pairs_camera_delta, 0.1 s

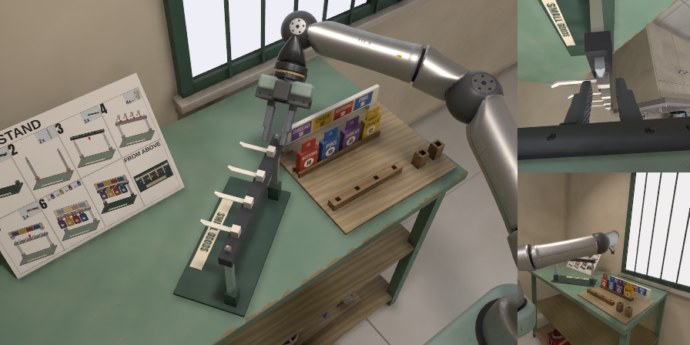R 33 -72 1044, -22 97 10, 95 24 -21, 28. Camera 980, 0 -65 -76

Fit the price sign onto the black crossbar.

position x=+14 y=-31 z=+10 rotation rx=+2.2 ry=+2.8 rz=+0.5
